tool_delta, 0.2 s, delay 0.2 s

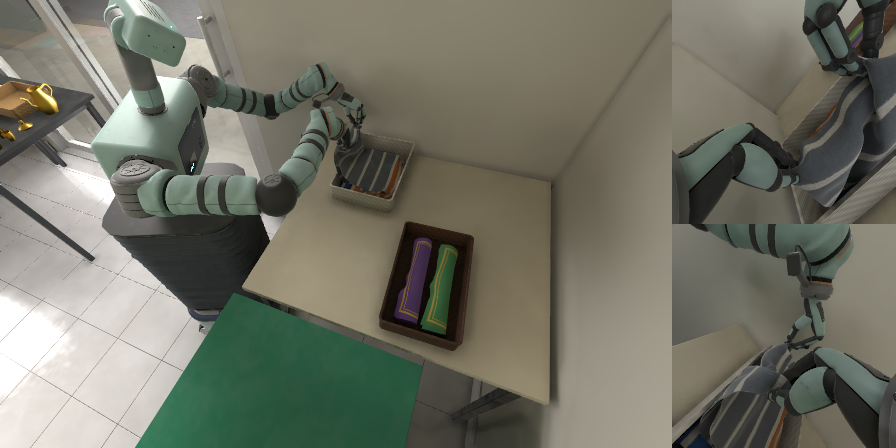R -13 662 832, 19 98 6, 33 -12 94, 0, tips 17 35 103, 18 46 105, 5 42 105. L 32 676 972, 20 98 -1, -92 19 35, 0, tips 12 -30 105, 19 -42 106, 5 -42 106. Base. Camera 838, -5 79 61, 100 7 0

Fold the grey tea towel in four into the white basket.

R485501505503495503500t502533479i498475485m499488493 L498483504500503499500t503475489i496516492m499510494 B500500500
